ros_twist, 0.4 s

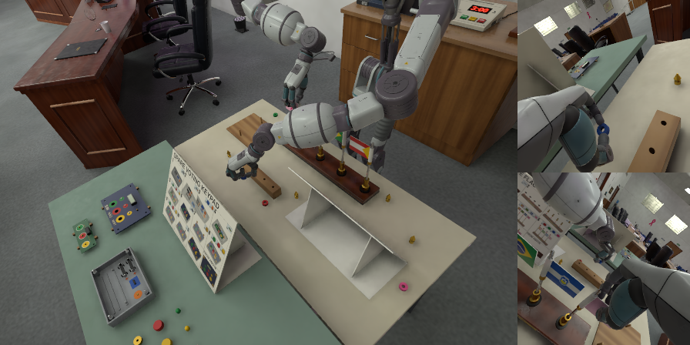R 483 -42 258, 7 -6 -100, 99 12 6, 16, tips 21 40 153, 34 77 154, 9 76 155. L 835 25 92, 2 -1 -100, -88 47 -2, 10, tips 24 -36 133, 27 -77 135, 9 -55 81. Base. Camera 1161 815 1017, -31 -61 -73, -80 58 -14

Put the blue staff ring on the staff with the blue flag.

right_twist: {linear: {x: 0.000, y: -0.014, z: 0.101}, angular: {x: 0.00, y: 0.00, z: 0.00}}
right_gripper: {position: 0.017}
right_thumb: {thumb_x: 0.000, thumb_y: 0.000, thumb_z: 0.000}
right_index: {index_x: 0.000, index_y: -0.004, index_z: 0.000}
right_middle: {middle_x: 0.000, middle_y: 0.000, middle_z: 0.000}
left_twist: {linear: {x: -0.180, y: 0.058, z: 0.142}, angular: {x: 0.00, y: 0.00, z: 0.00}}
left_gripper: {position: 0.006}
left_thumb: {thumb_x: 0.000, thumb_y: 0.000, thumb_z: 0.000}
left_index: {index_x: 0.000, index_y: 0.000, index_z: 0.000}
left_middle: {middle_x: 0.000, middle_y: 0.000, middle_z: 0.000}
cmd_vel: {linear: {x: 0.000, y: 0.000}, angular: {z: 0.000}}
